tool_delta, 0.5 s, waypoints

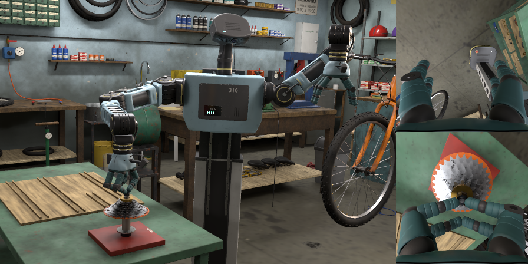R -217 450 1377, 0 100 0, -42 0 -91, 7, tips 19 -11 109, 19 12 109, -19 6 108, -19 -6 107. L 471 151 1581, 0 100 0, -100 0 3, 112, tips 19 66 131, 19 -66 131, -19 -66 131, -19 66 131. Base. Camera 595, 1 17 98, 100 -4 0

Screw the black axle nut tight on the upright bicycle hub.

R508485501500500603493t500503498i500495497m500498498r500502498 L500500500500500500500 B500500500
